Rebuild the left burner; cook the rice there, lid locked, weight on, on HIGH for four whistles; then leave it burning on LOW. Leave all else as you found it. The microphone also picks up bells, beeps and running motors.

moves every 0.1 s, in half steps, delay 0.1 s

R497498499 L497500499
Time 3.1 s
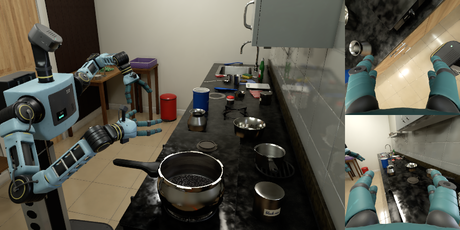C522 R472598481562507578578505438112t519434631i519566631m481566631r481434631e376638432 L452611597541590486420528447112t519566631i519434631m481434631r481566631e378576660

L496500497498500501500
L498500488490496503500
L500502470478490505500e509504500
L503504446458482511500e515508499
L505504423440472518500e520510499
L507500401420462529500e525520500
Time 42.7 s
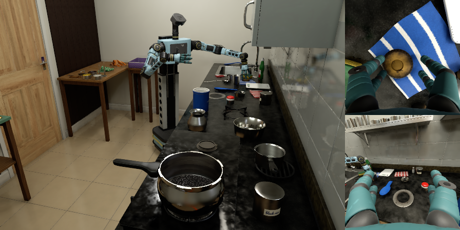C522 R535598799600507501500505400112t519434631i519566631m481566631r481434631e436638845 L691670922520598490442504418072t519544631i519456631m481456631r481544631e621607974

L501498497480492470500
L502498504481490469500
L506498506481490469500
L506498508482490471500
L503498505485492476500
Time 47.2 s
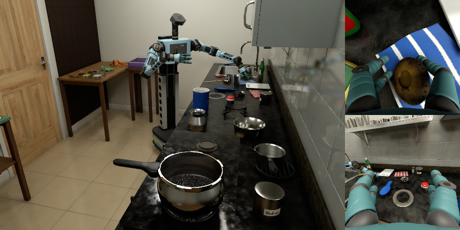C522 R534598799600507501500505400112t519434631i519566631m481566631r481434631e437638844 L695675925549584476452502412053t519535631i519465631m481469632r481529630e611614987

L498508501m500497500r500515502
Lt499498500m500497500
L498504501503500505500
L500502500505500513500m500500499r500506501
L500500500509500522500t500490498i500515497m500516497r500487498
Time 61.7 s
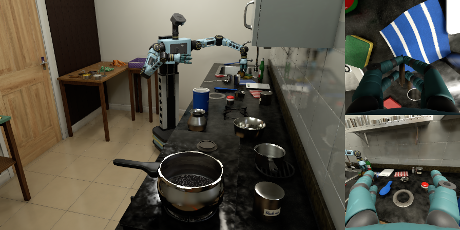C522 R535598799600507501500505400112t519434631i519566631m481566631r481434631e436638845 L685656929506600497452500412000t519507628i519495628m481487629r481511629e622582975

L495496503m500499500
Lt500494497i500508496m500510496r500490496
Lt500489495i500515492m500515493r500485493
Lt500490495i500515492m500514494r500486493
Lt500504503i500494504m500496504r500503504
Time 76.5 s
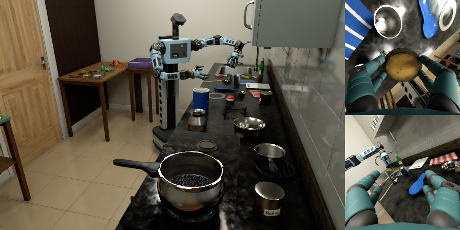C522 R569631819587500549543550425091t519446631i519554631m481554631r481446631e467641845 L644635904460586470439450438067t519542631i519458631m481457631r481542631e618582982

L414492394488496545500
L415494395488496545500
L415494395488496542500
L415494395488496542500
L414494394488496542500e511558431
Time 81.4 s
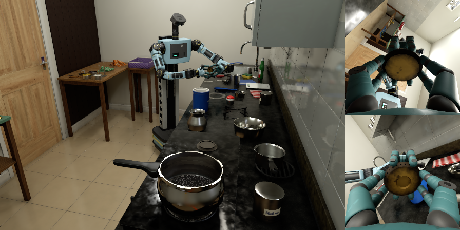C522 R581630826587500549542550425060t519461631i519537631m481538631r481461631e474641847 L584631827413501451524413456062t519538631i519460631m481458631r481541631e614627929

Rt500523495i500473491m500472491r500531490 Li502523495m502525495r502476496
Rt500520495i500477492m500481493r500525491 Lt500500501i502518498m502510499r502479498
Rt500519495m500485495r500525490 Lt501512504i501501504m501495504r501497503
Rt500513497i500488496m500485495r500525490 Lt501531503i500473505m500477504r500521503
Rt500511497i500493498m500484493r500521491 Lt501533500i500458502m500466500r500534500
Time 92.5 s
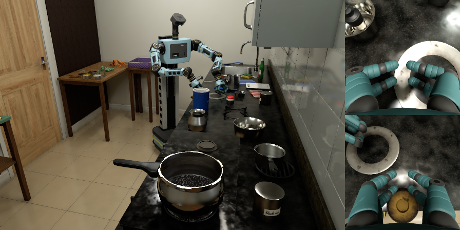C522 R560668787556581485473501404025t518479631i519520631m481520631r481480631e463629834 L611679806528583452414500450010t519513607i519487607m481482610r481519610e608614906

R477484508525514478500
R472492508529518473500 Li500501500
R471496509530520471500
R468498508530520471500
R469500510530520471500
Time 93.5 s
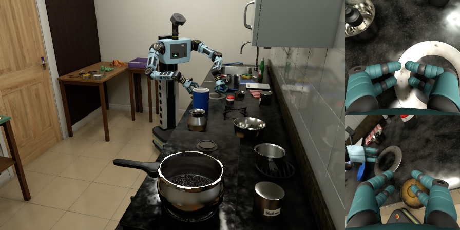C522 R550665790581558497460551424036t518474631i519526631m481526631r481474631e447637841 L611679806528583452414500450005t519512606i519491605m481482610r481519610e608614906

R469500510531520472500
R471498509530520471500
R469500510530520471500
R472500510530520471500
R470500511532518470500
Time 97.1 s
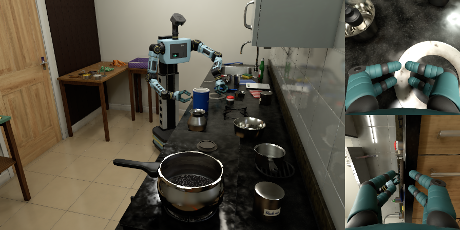C522 R534680794596500474500600500026t518479631i519521631m481520631r481479631e446656873 L611679806528583452414500450005t519512606i519491605m481482610r481519610e608615906

R532498492t500503499i500496499m500495499r500504499
Rt500506498i500491497m500490497r500510497
Rt500498501i500503501m500504501r500497501
R501500502i500504502m500506502r500496502
Rt500502501i500500502m500504502
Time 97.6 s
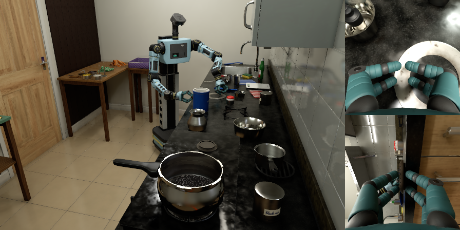C522 R539680792596500474500600500016t518483630i519515629m481514630r481485630e450656870 L611679806528583452414500450005t519512606i519491605m481482610r481519610e608615906

R501500502m500503501
R503498501i500497501
Ri500497499m500497499r500504499
Rt500504498i500492497m500490497r500511497
Rt500509496i500485494m500483494r500517494
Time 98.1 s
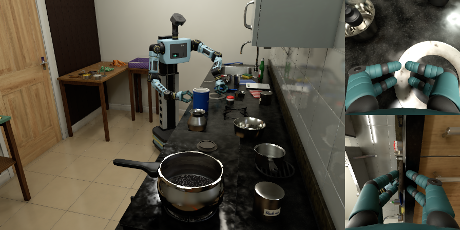C522 R539680792596500473499600500013t518485631i519515631m481517631r481482631e450656870 L611679806528583452414500450005t519512606i519491605m481482610r481519610e608615906

Rt500511496i500483493m500483493r500517493
Rt500510496i500485493m500486494
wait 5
R499498503
R495498503
R491498505
R487498505t500507497i500489495m500489495r500511495
Rt500502499i500496499m500496499r500504499
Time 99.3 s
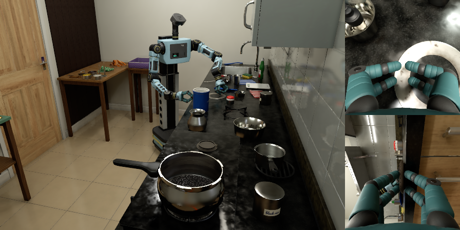C522 R539680792596500474499600500008t518488630i519511629m481511629r481487630e450656871 L611679806528583452414500450005t519512606i519491605m481482610r481519610e608615906

Rt500499500i500501500m500501500r500499500
Rt500498500i500502500m500502500r500498500
hold
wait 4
R503498501
R505498502
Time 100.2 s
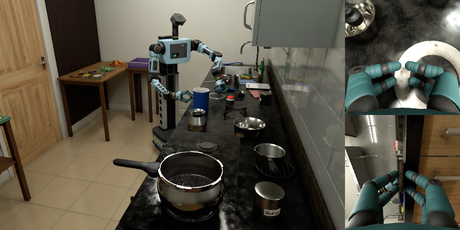C522 R538680792596500474500600500012t518485630i519514630m481514630r481485630e449656871 L611679806528583452414500450005t519512606i519491605m481482610r481519610e608615906

R509498500
R511498499
hold
Ri500499500
R501498502
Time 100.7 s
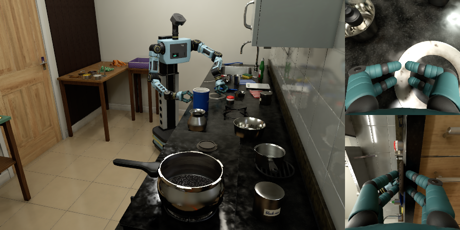C522 R539680792596500474500600500012t518485630i519514630m481514629r481485630e450656870 L611679806528583452414500450005t519512606i519491605m481482610r481519610e608615906

hold
hold
hold
hold
hold
hold
Ri500499499m500499500
hold
hold
Ri500499500
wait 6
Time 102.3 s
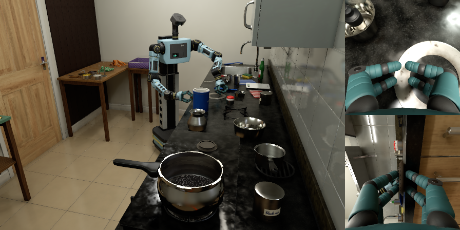C522 R539680792596500474500600500013t518484630i519514630m481514630r481485630e450656870 L611679806528583452414500450005t519512606i519491605m481482610r481519610e608615906

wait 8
Rt500498501i500502501m500502501r500499501
Rt500502501i500503501m500499501r500503501
hold
Rt500504500i500503501m500498501r500504500
Rt500505500m500497501r500499500
Rt500505498i500494498m500494498r500508497
Rt500513493i500480491m500480490r500522489
Rt500521488i500469483m500469481r500533480
Rt500522487i500469481m500467478r500534477
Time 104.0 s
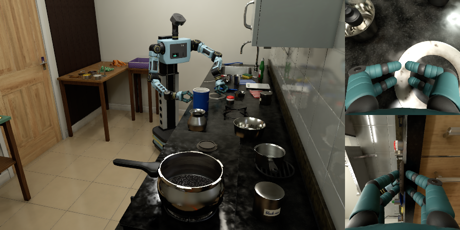C522 R539679792597500474500600500008t518488630i519513629m481512630r481488630e450656870 L611679806528583452414500450005t519512606i519491605m481482610r481519610e608615906

Ri500470482r500533478
Rt500521488m500468479
R499500503
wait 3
R499498503 L499496503
R499496503 L499494503
R499490503 L499490503
R499486503 L499486503
R499480503 L499480503
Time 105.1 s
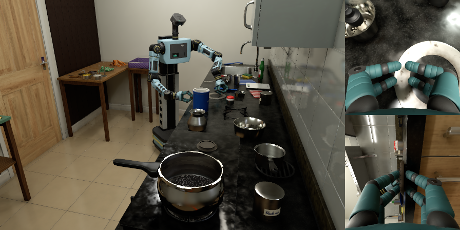C522 R539679792596500474499600500007t518489630i519512629m481512630r481489630e450656870 L611679806528583452414500450005t519512606i519491605m481482610r481519610e608614906

R499476503 L499476503
R499472503 L499472503t500498500i500501500m500508496r500491496
R498468501 L499470503i500502500m500504499
R498466501e494500501 L498470501t500503503i500497504m500496504r500504504
R498466501499500498500 L498470501t500501502i500500502m500499503r500502503
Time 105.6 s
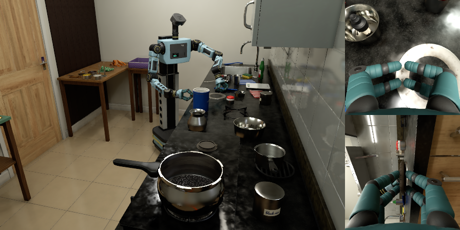C522 R539675792596501474499600500007t518489630i519512629m481512630r481489630e447656871 L611674806528583452414500450003t519510606i519491605m481491605r481509605e609613907

R499472503 L499474503t500501502i500497503m500497503r500503503
R499480503 L501480502t500500501m500499502r500501502
L501488502
hold
hold
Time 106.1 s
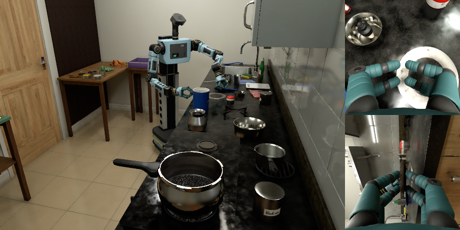C522 R539670792596500474500600500007t518489630i519512629m481512630r481489630e446656871 L611669806528583452414500450007t519512609i519489608m481488608r481512609e610611907

hold
R499486503 L499500503t500506500i500494500m500494500r500506500
R499474503 L499504503t500515503i500484503m500485503r500515503
R499456503t500520489m500467478 L499508503t500515503m500485503r500515503
R498444501 L499510503i500489503
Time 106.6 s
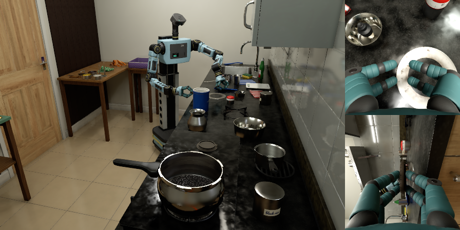C522 R539668792596500474500600500007t518489630i519512629m481512630r481489630e445655871 L611669806528583452414500450026t519522611i519480610m481479611r481520611e610611907

R502436499 L501512502t500504501
R504432495 L501512502
R510428488 L500512500
R513426482 L500512500
R517426477 L498512501
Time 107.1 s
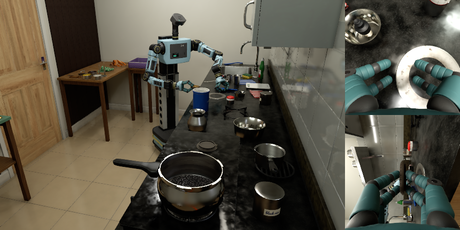C522 R540654791596500474500600500007t518489630i519512629m481512630r481489630e440653867 L612672805528583452414500450040t519528612i519472612m481472612r481528612e609612906

R518424475 L499512503
R520424474 L499512503
R518424475 L501512502
R519424476 L501514502
R518424475 L501516502
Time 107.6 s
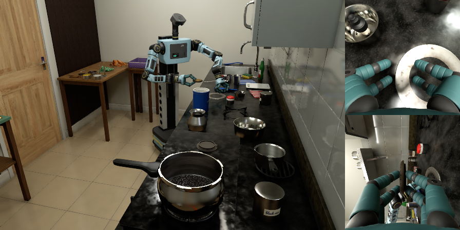C522 R544641786596500474500600500007t518489630i519512629m481512630r481489630e440648857 L612675805528583452414500450040t519528612i519472612m481472612r481528612e609614906

R520424474 L499518503
R520424474 L499518503
R520424474 L499516503
R518426475 L499512503t500497497i500503497m500503497r500497497e494500494
R514436479 L499506503t500491497i500509497m500509497r500491497
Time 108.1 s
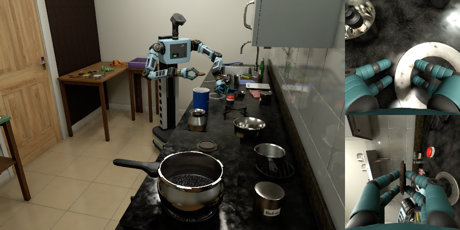C522 R549624779596500474500600500007t518489630i519512629m481512630r481489630e441642847 L612679805528583452414500450040t519528612i519472612m481472612r481528612e607615906

R512450485 Lt500490497i500509497m500510498r500490498
R507470492 Lt500491499i500509498m500510499r500490499
R505484497 Lt500498500i500504499m500504500r500496500
Lt500499499i500504498m500502498r500497498
Lt500498497i500505496m500505496r500495496
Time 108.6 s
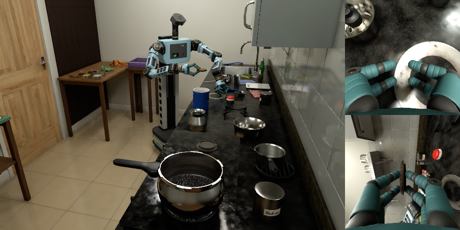C522 R551616776596500474500600500007t518489630i519512629m481512630r481489630e444637841 L612679805528583452414500450019t519517609i519482609m481481609r481519610e607615905

R499498503 Lt500496497i500506496m500507495r500493495
hold
hold
Li500501500
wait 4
Rt500520490i500470481m500467477r500533479
hold
hold
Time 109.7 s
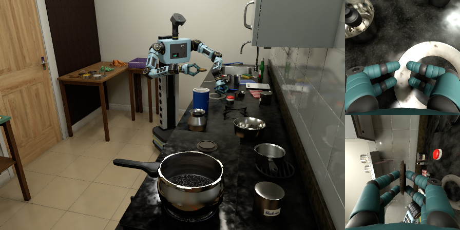C522 R551616776596500474500600500007t518489630i519512629m481512630r481489630e444637841 L612679805528583452414500450009t518514606i519489605m481481608r481519609e607615905

hold
hold
hold
hold
R502498504
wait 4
L499496503
L499494503
L501490502
L501484502
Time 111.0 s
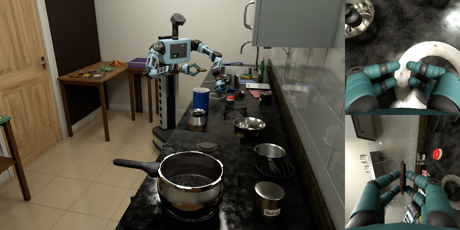C522 R551616776596500474500600500007t518489630i519512629m481512630r481489630e444637841 L612679805528583452414500450009t518514606i519489605m481482608r481519609e607615905

L499482503
L499478503
L499476503
L500474504
L500476504
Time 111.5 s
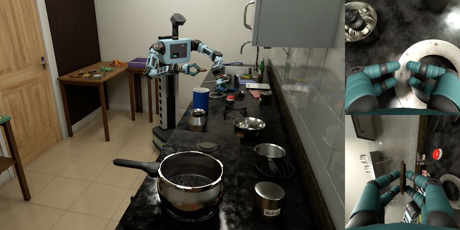C522 R551616776596500474500600500007t518489630i519512629m481512630r481489630e444637841 L612676805528583452414500450009t518514606i519489605m481482608r481519609e608614906

L499480503
L499484503
hold
hold
hold
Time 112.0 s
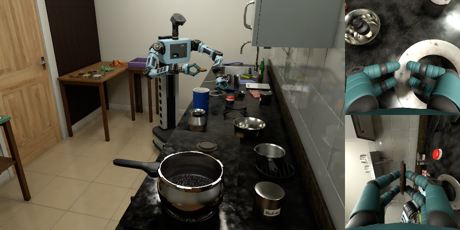C522 R551616776596500474500600500007t518489630i519512629m481512630r481489630e444637841 L612672805528583452414500450009t518514606i519489605m481482608r481519609e609612906

Rm500466476
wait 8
R496496505 L497492504
R492494506 L497484506
R482492509 L496470509
R475490513 L493458513
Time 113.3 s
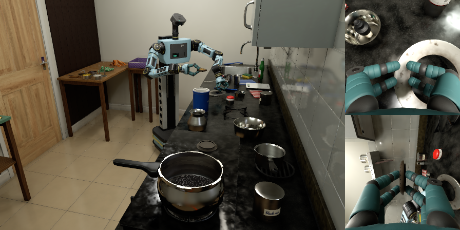C522 R551616776596500474500600500007t518489630i519512629m481511630r481489630e443637842 L612671805528583452414500450009t518514606i519489605m481482608r481519609e610612906

R467488515 L492444515e515476508
R462486518e473502512 L490434519e519470510
R457486521e467502515 L491426521
R455484522e465500516 L489422522
R453486523 L489418522
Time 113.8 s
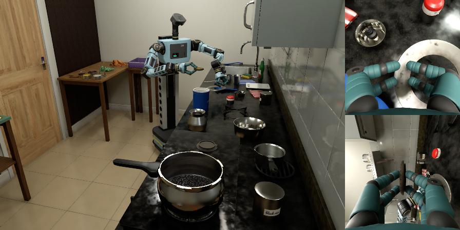C522 R544614779596500473500600500007t518489630i519512629m481511630r481489630e437637844 L610660808528583452414500450009t518514606i519489605m481482608r481519609e613607909

R454486520 L487418523
R459486517 L489418522
R467488515 L489418522
R477490512 L489422522
R484494508 L491424521
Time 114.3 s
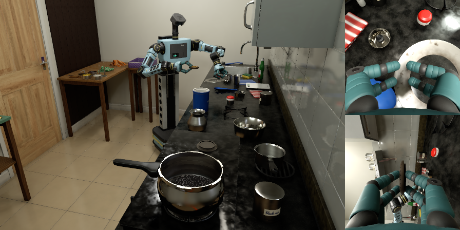C522 R535612782596500473500600500007t518489630i519512629m481511630r481489630e429636847 L608644812528583452414500450009t518514606i519489605m481482608r481519609e617601912

R492496506 L491434518e505468502
R496498505 L492442515e503474501
L493458513e502478499
L496468509
hold
